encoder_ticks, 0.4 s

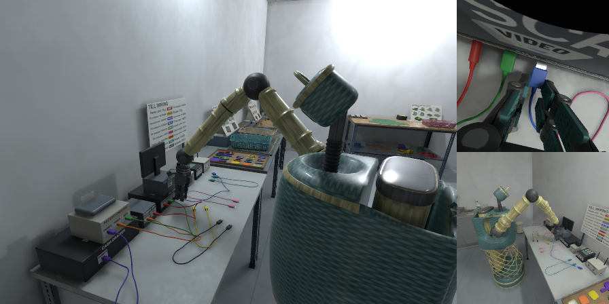R joints 137 1 20 101 -26 -32 15, 774 -51 850, 13 4 -99, 34 -94 1, 20. Torso joints 521. Base. Camera -106 699 1474, 58 -76 -31, -79 -61 2
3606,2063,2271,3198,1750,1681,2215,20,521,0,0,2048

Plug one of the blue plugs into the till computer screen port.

3595,2060,2274,3176,1753,1669,2211,0,521,0,0,2048
